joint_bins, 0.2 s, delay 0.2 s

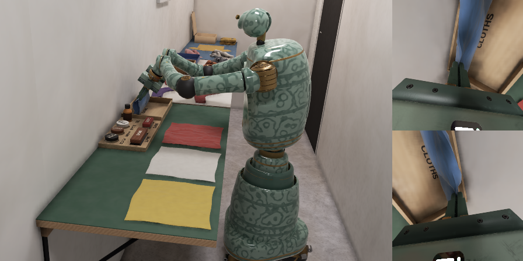R joints 73 20 -47 89 72 -115 -8, 672 -138 108, 54 1 -84, 84 0 54, 2. L joints 91 10 -76 77 78 -102 5, 670 24 104, 54 0 -84, -84 0 -54, 2. Torso joints 223. Base. Camera 219 1847 674, 8 -93 -36, -99 -11 6

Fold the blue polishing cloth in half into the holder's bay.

121 131 126 137 124 129 134 11 123 132 125 139 125 127 136 2 128 128 128 128
